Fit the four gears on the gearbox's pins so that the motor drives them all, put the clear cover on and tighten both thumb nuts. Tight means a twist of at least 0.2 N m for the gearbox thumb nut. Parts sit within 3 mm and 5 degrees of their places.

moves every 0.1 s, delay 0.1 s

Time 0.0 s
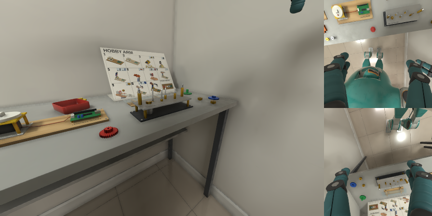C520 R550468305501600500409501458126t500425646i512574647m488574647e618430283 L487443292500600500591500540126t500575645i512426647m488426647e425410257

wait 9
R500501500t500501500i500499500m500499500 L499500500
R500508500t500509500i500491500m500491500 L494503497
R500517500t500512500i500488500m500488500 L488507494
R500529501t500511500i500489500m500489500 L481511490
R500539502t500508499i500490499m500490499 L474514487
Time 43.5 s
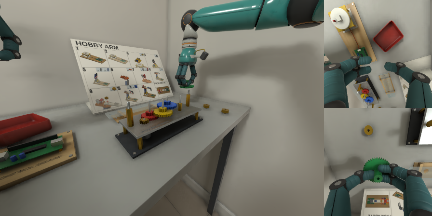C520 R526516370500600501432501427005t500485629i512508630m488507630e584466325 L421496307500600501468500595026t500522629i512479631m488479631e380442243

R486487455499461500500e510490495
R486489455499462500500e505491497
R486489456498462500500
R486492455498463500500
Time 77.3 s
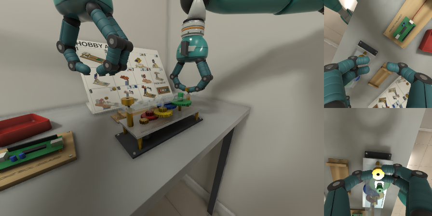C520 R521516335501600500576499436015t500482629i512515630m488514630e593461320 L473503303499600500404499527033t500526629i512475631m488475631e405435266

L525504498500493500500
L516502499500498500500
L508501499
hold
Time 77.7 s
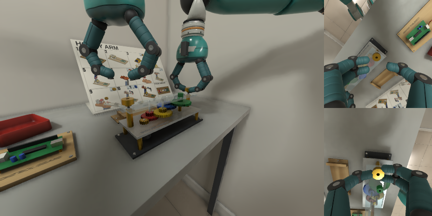C520 R521516335501600500576499436015t500482629i512515630m488514630e593461320 L483504302499600500402499517033t500526629i512475631m488475631e415435271

hold
hold
L500506501
L500513502
L500519502
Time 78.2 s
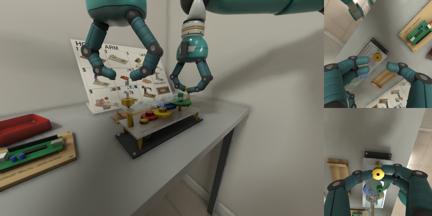C520 R521516335501600500576499436015t500482629i512515630m488514630e593461320 L483506302499600500402499518033t500526629i512475631m488475631e415436272

L500520501500500499500
L500517500
L500512500
L501509500
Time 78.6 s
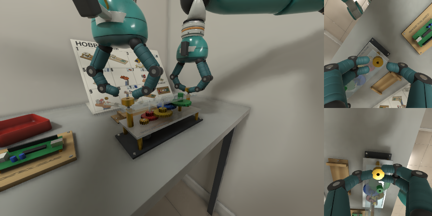C520 R521516335501600500576499436015t500482629i512515630m488514630e593461320 L483513303500600500402500517033t500526629i512475631m488475631e415440273

L500506500
L499504500
L499503500
hold
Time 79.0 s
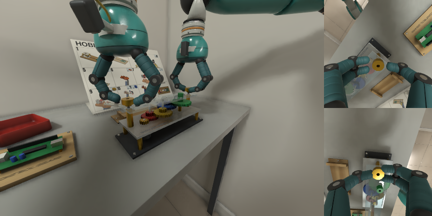C520 R521516335501600500576499436015t500482629i512515630m488514630e593461320 L483517303500600500402500518033t500526629i512475631m488475631e415442274

hold
hold
R500500500
hold
hold
hold
R500500500
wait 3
Lt500493500i500505500m500505500
Li500510500m500511500
Li500505500m500505500
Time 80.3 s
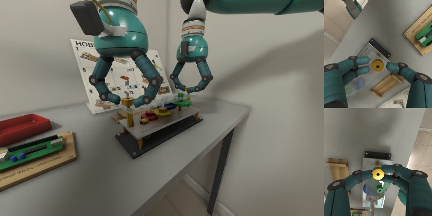C520 R521516335501600500577499436016t500482629i512515630m488514630e593461320 L483517303500600500402500518031t500525629i512476631m488476631e415442274

Li500505500m500505500
Lt500501499i500501499m500501499
Lt500496496i500506497m500506497
Lt500490493i500510494m500510494
Lt500488492i500511494m500511494
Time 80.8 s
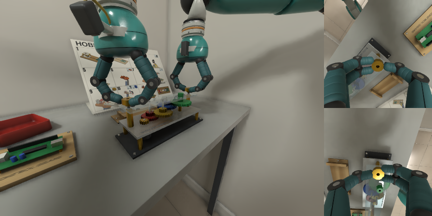C520 R521516335501600500577499436016t500482629i512515630m488514630e593461320 L483517303500600500402500518016t500519628i512485629m488485629e415442274

R500500500500501500500 L500499500500501500500t500487494i500512495m500512495
R500501499500505500500 L500499500500505500500m500511495
R499502499500513500500 L501499500500513500500m500510495
R499502499500531500500 L500500500500529500500t500489494i500511495m500509495
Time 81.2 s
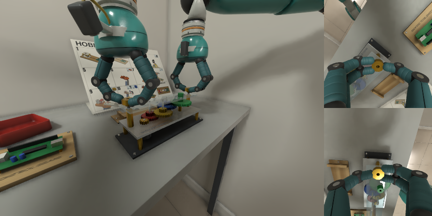C520 R521516335501600500570499429016t500482629i512515630m488514630e593461320 L483517303500600500404500527015t500518628i512485630m488486630e415442274

R500502499500547500500 L500500500500544500500t500490495i500509496m500508496
R500502499500553500500 L501500500500550500500t500491496m500507496
R500501499500554500500e499498500 L501500500500552499500t500492496
R500501499500555500500 L501500500500552499500t500492497i500508497m500506497e498506501
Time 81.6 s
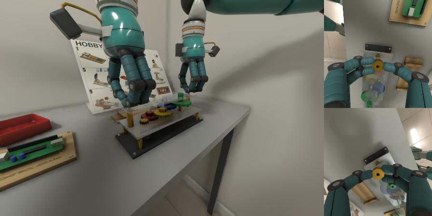C520 R521516335501600499513499401016t500482629i512514630m488514630e593461320 L483517303500600500437500578015t500518628i512485630m488486630e415445274

R500502499500555500500 L500500500501551500500t500493497i500507497m500505497
R500502499499555500500 L500500500501551500500
R500501499499555500500 L500500500500551499500t500494497
R500502499500554500500e501497499 L500500500500551499500i500506497
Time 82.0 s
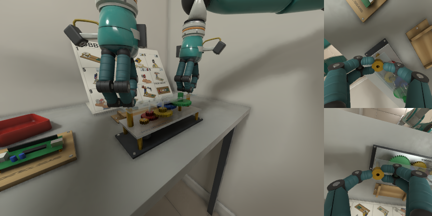C520 R521516335500600499436499423016t500481629i512514630m488514630e593460320 L483517303500600500509500600015t500518629i512485630m488486630e414448275

R500502499500554500500 L501501500500552500500
R500501498500555500500 L501501500500551500500m500504497
R499502498500555500500 L500500500500551500500e501503501
R499502499500554500500e499497500 L500500500500551499500
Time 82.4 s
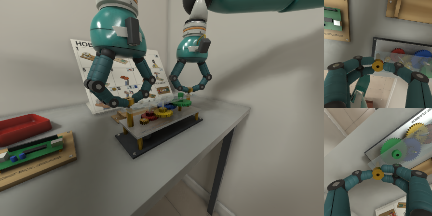C520 R521516335499600500400499495016t500481629i512514630m488514630e594459319 L483517303500600500576500564016t500518628i512485630m488486630e413451275

R499501499500555500500 L500500500500552499500i500507497m500506497
R499501498500555500500 L500500500500552500500
R499502498500554500500 L500500500500552500500
R499502499500554500500e500496500 L500500500500551500500
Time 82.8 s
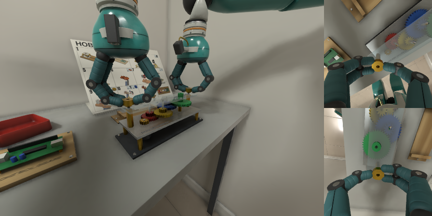C520 R521516335499600501428499570016t500481629i512514630m488514630e594459319 L483517303500600500600500491016t500518628i512485630m488486630e413453275

R499501499500555500500 L500500500500551499500
R499501499500555500500 L500500500499551500500
R499502499500555500500 L500500500499552500500e501503501
R499502499500554500500 L500501500500551500500
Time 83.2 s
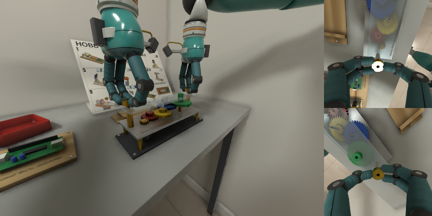C520 R521517335499600501503499600015t500482629i512514630m488514630e594458319 L483517303499600500565500424016t500518629i512485630m488486630e413456276

R499501499500554500500 L500501500500551499500
R499501499500554500500e497497501 L500500500499552500500
R499502499500555500500 L500500500499552500500
R499502499501555500500 L500501500500551500500
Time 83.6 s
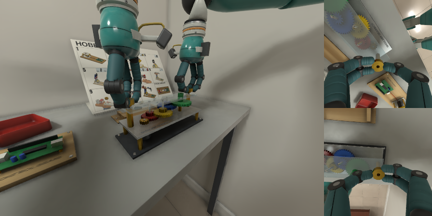C520 R521516335500600501581499558015t500482629i512515630m488515630e593457319 L483517303500600500483500402016t500518629i512485630m488486630e413458276

R499502499500549500500 L500501501500551499500e500501500
R500502499500529500500 L500500501500551500500
R500502499500510499500 L500500500500546500500
L500500500500528500500
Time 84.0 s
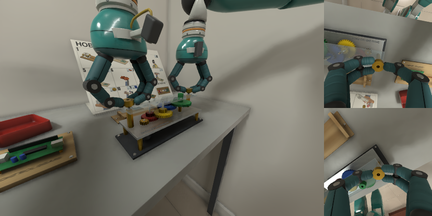C520 R521517335500600501599499516015t500482629i512515630m488514630e593457319 L483517303500600500426500433016t500519629i512485630m488486630e413458276

hold
hold
R500500500500500500500
hold
hold
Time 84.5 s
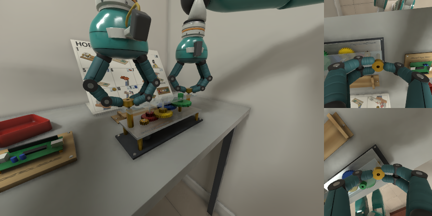C520 R521517335501600501599499515015t500482629i512515630m488515630e593457320 L483517303500600500416500445016t500519629i512485630m488486630e413459276

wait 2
R500501499500499500500t500503498i500497498m500497499 Lt500496499i500503499m500503499
R500502499500497500500t500501500i500499500m500499500 L500500500500498500500t500499500i500501500m500501500
R499502499500496500500t500499500i500501500m500501500 L500500500500496500500t500501500i500499500m500499500
R499502499499495500500t500497500i500503500m500503500 L500501501500492500500t500503500i500497500m500497500
R500502500499491501500t500496500i500504500m500504500 L500501500500475500500t500504500i500496500m500496500
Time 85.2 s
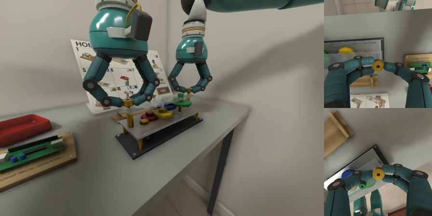C520 R521517335501600502598499518017t500481629i512516631m488515630e593457320 L483517303500600500418500443017t500520629i512485630m488485631e413459276

R500501500499485501500t500495500i500504500m500504500 L500501500500457500500t500504500i500496500
R500500500499471501500t500498500i500503500m500503500 L500500500500449501500t500502500i500496500m500495500
R500500500500456500500i500503500m500503500 L500500500500447500500t500499500
R500500500500449500500 L500500500500446500500t500499500
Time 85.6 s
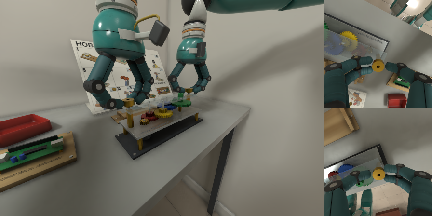C520 R521517335500600500590500544026t500477629i512520631m488519630e593458319 L483517303500600500460500408025t500524629i512481630m488481631e413459276

R500500500500447500500i500501500 L500500500500446500500e502493500
R501502500500447500500 L500500500500447500500
R501502500500447500500e500499500 L500499500500447500500
R500500500500447500500 L500500500500447500500
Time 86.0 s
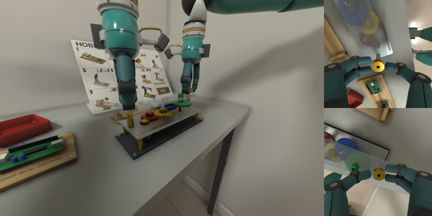C520 R521517335500600500532500595027t500477629i512522631m488521630e594459319 L483517303500600500539500408027t500523629i512479630m488479631e413457276

R500499500500447500500 L500500500500447500500
R500500500500447500500 L500500500500447500500
R500500500500448500500 L500500500500447501500
R500500500500448500500 L500500500500447501500e502494500
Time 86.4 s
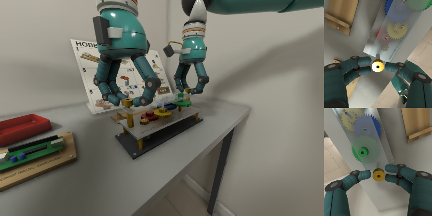C520 R521517335500600500454500589027t500477629i512522631m488521630e593459320 L483517303500600500594500465027t500523629i512479630m488479631e413455276

R500500500500447500500 L500500500500447500500
R500500500500447500500e500499500 L500500500500447500500
R500500500500447500500 L500500500500447500500
R500500500500447500500 L500500500500447500500
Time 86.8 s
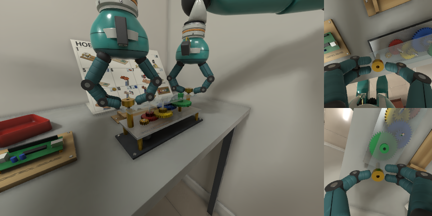C520 R521517335500600500402500520027t500477629i512522631m488521630e593460320 L483517303500600500586500552027t500523629i512479630m488479631e413453275

R500501500500447500500 L500500500500447501500e501492499
R500500500500448500500 L500500500500447501500
R500500500500448500500 L500500500500447500500
R500501500500447499500 L500500500500447500500
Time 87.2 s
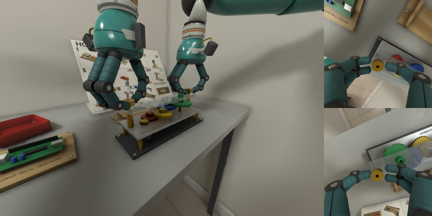C520 R521517335500600500412500452027t500477629i512522631m488521630e593461320 L483518303500600500531500595027t500523629i512479630m488479631e414451275

R500501500500447500500e500499500 L500500500500447500500
R500500500500448500500 L500500500500447500500e503489499
R501501499500447500500m500501501 L500500500500446501500
R500501500500447500500 L500499500500447501500
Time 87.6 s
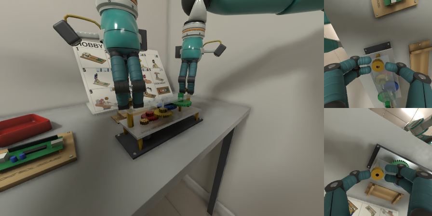C520 R521517335500600500474500404027t500477629i512522630m488521630e593461320 L483517303500600500453500588027t500523629i512479630m488479631e414447275

R500500500500447500500 L500500500500447500500
R500500500500448500500 L500500500500447500500
R500500500500448500500e500499500 L500500500500451500500
R500500500500447500500 L500500500500469500500
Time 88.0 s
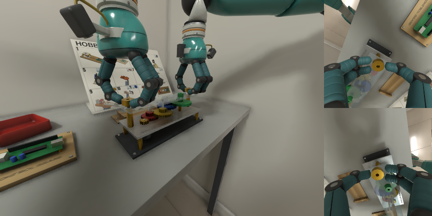C520 R521517335500600500551500414027t500477629i512522630m488522631e594462320 L483517303500600500404500527027t500523629i512479630m488479631e415444274

R500500500500451500500
R500500500500469500500
L500500500500500500500
hold
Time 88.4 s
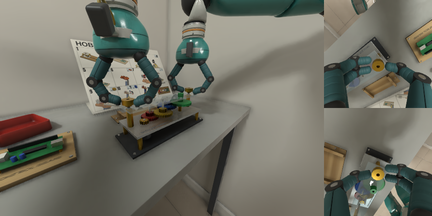C520 R521517335500600500594500465027t500477629i512522630m488522631e593462320 L483517303500600500400500500027t500523629i512479630m488479631e415442274

hold
R500500500500501500500t500505500i500495500m500495500 L500500500500501500500t500494500i500504500m500505500
R500500500500502500500 L500500500500503500500
R500500500500503500500i500495500m500495500 L500500500500503500500i500504500m500505500
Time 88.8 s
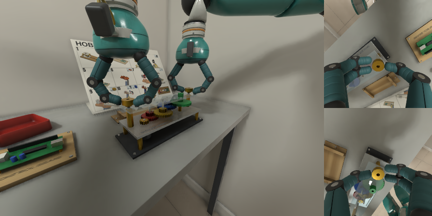C520 R521517335500600500593500464023t500479629i512520631m488520631e593462320 L483517303500600500400500501022t500520629i512481630m488481631e415442274

R500500500500503500500t500498500i500500499m500499500 L500500500500503500500t500502500i500504500m500504500
R500500500500504500500t500504497i500496498m500496498 L501500500500504500500t500498498i500502499m500502499
R500500500500508500500t500510494i500491495m500492495 L501500500500508500500t500491495i500507497m500507496
R500500500500525500500t500507496i500494497m500494497 L500500500500525500500t500484490i500511493m500511493
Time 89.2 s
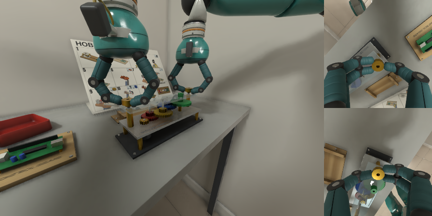C520 R521517335500600500591500458018t500481629i512517630m488515630e593462320 L483517303500600500400500507018t500519629i512484630m488485630e415443274

R500500500500544500500m500497498e502496499 L500500500500543500500t500485491i500510494m500510494
R501500500501552500500t500506497i500494498m500497499 L501500500500552500500t500486493i500511495m500511495
R501500499501553500500t500508496i500494497m500496498 L501499500500553499500t500487494i500510496m500510496
R500500499500554500500i500493497m500495498 L501499499500553499500t500488495m500509497
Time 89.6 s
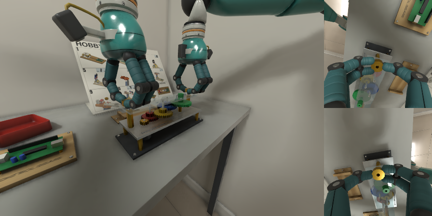C520 R521517335500600501548501412015t500482628i512516629m488514629e593461320 L483518303500600500424500565014t500517628i512486629m488486629e415446274

R501500499500554500500t500509495 L501500499500553500500t500490495i500508496m500508497
R501500498500553500500t500513494i500489496m500492497e500496500 L501500499500553500500t500491496i500507497m500507497e500503500
R500500498500553500500t500512494i500490496 L500500499500553500500t500492496i500506497m500506497
R500500498500554500500t500511495i500491497 L500500499500553500500t500493497i500505498m500505498
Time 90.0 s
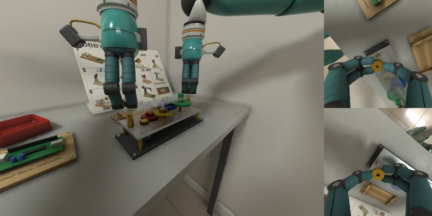C520 R521517335500600501469501405014t500482628i512515629m488513629e593461320 L483517303500600500494500600014t500517629i512485630m488486630e414449275

R500500498500554500500t500510495i500492497m500495498 L500500499500553500500t500494497
R500500498500553500500t500509496i500493497 L500500499500553500500m500504498
R500500497500553500500t500508496i500494497m500496498e502495499 L500501499500553500500i500505498
R500500497500554500500t500508497i500495498m500497499 L500501500500553499500t500494497
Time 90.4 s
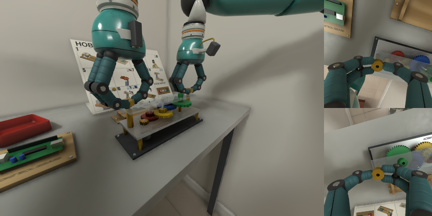C520 R521517335501600500409501457014t500482629i512515630m488513629e593461320 L483518303500600500568500573015t500517629i512485630m488486630e414452275

R499500497500554500500t500507497 L500500500500553499500
R499501497500553500500i500496498m500497499 L499500500500554500500e499502500
R499501498500553501500t500506497 L499501500500554500500
R499501498500553501500m500497499 L499500500500553499500
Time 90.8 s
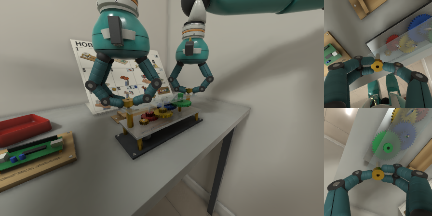C520 R521517335500600500411500546015t500482629i512515630m488513630e593460320 L483517303500600500600500491015t500517629i512485630m488485630e413454276

R498501498500553500500e500497500 L499500500500552499500
R498501498500553500500 L500501501500553500500
R498501498500554500500 L500501501500553500500
R498501498500554500500 L500500501500553499500e500501500
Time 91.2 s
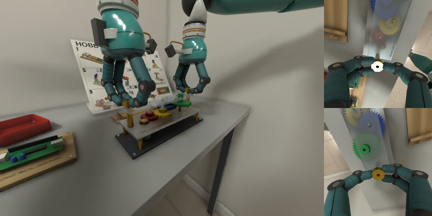C520 R521517335500600500473500596015t500482629i512515630m488514630e594459319 L483518303499600500563500422015t500517629i512485630m488485630e413457276

R498501499500553500500t500507497i500495498m500496498 L500500501500553499500
R498501499500553501500 L500501501500553500500
R498501500500553501500e499497500 L500501501500553500500
R498501500500553500500 L500500501500553499500
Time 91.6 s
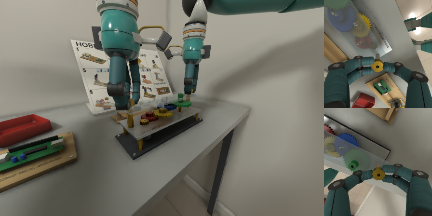C520 R521518335500600500542500591015t500483629i512516630m488514630e594459319 L483518303499600500498500400015t500518629i512485630m488486630e413458276

R498501500500554500500 L500500501499553499500i500505497
R498501500500554500500 L501501501500553500500
R499501500500550500500 L501501501500550500500
R500501501500531500500 L501500501500531500500t500493497e500500500
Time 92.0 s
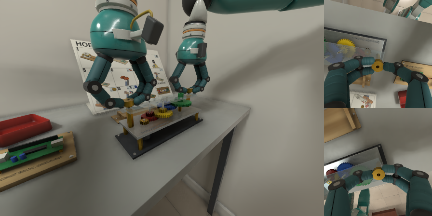C520 R521517335500600500597500525015t500483629i512516630m488514630e594458319 L483518303500600500421500438015t500518629i512486629m488486630e413460276

R500501501500511500500 L501500501500511500500
hold
R500501500 Lm500505498
Rt500504498i500495498m500497499 Lt500494498i500504499m500504499
R500501500500499500500t500501499i500498499m500499499 L501500501500498500500t500498499i500501499m500501499
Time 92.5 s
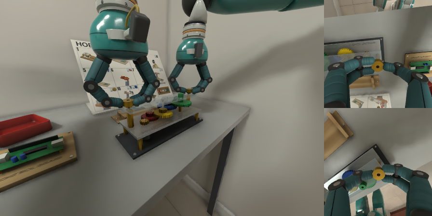C520 R521517335500600500599500515015t500483629i512516630m488514630e594458319 L483518303500600500415500447015t500518629i512485629m488486630e413460276

R500501500500497500500t500499500i500501500m500501500 L501500501500497500500t500501500i500499500m500499500
R500501500500496500500t500498500i500502500m500502500 L501501500500496500500t500502500i500498500m500498500
R500501500500492500500t500497500i500503500m500504500 L501500500500492500500t500503500i500496500m500496500
R500500500499475500500t500496500i500504500m500504500e500497500 L500500500500474500500t500504500i500496500m500496500
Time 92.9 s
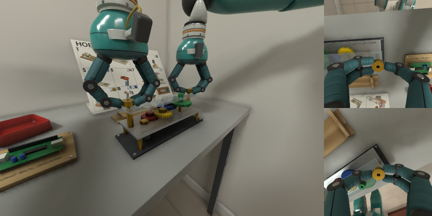C520 R521518335500600500598500520019t500481629i512518630m488516630e594458319 L483518303500600500418500443019t500520629i512484630m488484630e413460276

R500500500499456500500i500504500 L500500500500456500500
R500499501500448500500i500502500m500503500 L500500500500448500500t500501500i500498500m500497500
R500500501500447500500 L500500500500447500500i500498500e501495500
R501501499500446500500t500499501 L500500500500447500500m500498500
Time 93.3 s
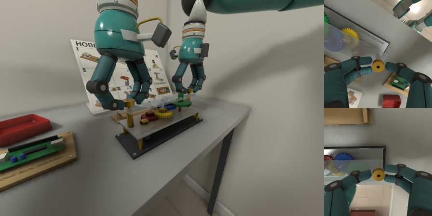C520 R520517335500600500566500575025t500478628i512521630m488520630e593458319 L483518303500600500469500405025t500523629i512480630m488480630e413459276

R501502499500446500500 L500500500500447500500i500498501
R500501500500446500500m500501501 L500500500500446500500i500499501m500499501
R499500500500446500500e498499501 L500500500500446501500
R500500500501447500500 L500500500500447501500
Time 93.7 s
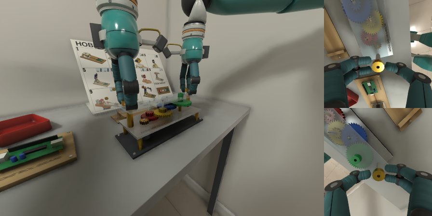C520 R520517335500600499491501600027t500477629i512521630m488521630e593459320 L483518303500600500548500412027t500523629i512479630m488479630e413457276

R500499500500447500500 L500500500500447500500e500493499
R500500500500446500500 L500500500500446500500
R500500500500446500500 L500500500500447500500
R501501500500446500500 L500500500500447500500
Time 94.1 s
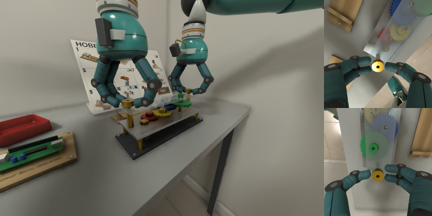C520 R520518335500600500421500561027t500477630i512521630m488521631e593459320 L483518303500600500597500474027t500523629i512479631m488479631e413455276

R500500500500447500500 L500500500500447501500
R500500500500447500500 L500500500500447501500
R500500500500446500500e499497500 L500500500500447500500
R500500500500446500500 L500500500500447500500
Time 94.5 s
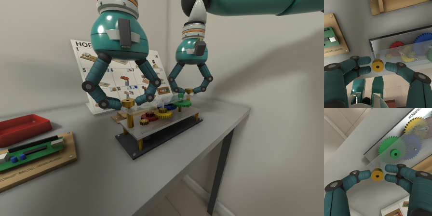C520 R521518335500600500401500485027t500477630i512521630m488521631e593461320 L483518303500600500585500552027t500523629i512479631m488479631e413454276

R500499500500447500500 L500500500500447501500e501491499
R501500499499447499500 L500500500500447501500
R501501499500447499500 L500500500500447500500
R500501500500447500500 L500500500501447500500
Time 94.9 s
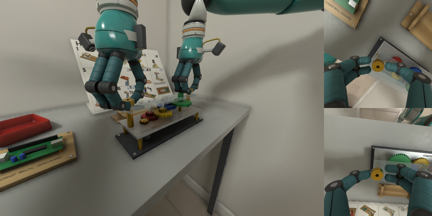C520 R521517335500600500443500418027t500477630i512521630m488521631e593460320 L483518303500600500521500598027t500523629i512479631m488479631e414450275

R500501499500446500500m500501500 L500500500500447501500
R500501500500446500500e500500500 L500500500500446501500
R500501500500446500500 L500500500500446500500
R500500500500446500500 L500500500500447500500
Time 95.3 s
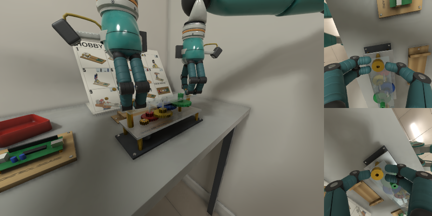C520 R521517335500600500520500402027t500477630i512521630m488521631e593461320 L483518303500600500444500583027t500523629i512479631m488479631e414448275

R500500500500446500500 L500500500500447500500
R500500500500447500500 L500500500500447500500e501491498
R500500500500451500500 L500500500500450500500
R500500500500469500500 L500499500500469500500
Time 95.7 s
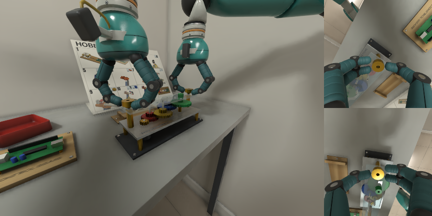C520 R521517335500600500585500447027t500477630i512521630m488522631e593462320 L483518303500600500402500517027t500523629i512479631m488479631e415445274

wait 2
L500500500500500500500
hold
Rt500505500i500496500m500496500 Lt500495500i500504500m500505500
Ri500495500m500495500 L500500500500501500500i500505500
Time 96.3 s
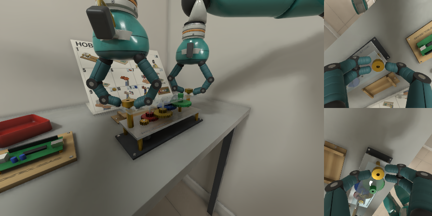C520 R521517335500600500593500463027t500477630i512521630m488522631e593463320 L483518303500600500400500499027t500523629i512479631m488479631e415444274

R500500500500502500500t500505500m500495500 L500500500500502500500t500495500i500505500m500505500
R500500500500503500500t500499500i500495500m500495500e502495499 L500500500500503500500t500501500i500500499m500501500
R500500500500503500500t500503498i500497499m500497499e502495499 L501500500500503500500t500497498i500502498m500503498
R500500500500504500500t500510494i500492496m500493496e500499500 L501500500500504500500t500491494i500507496m500507495
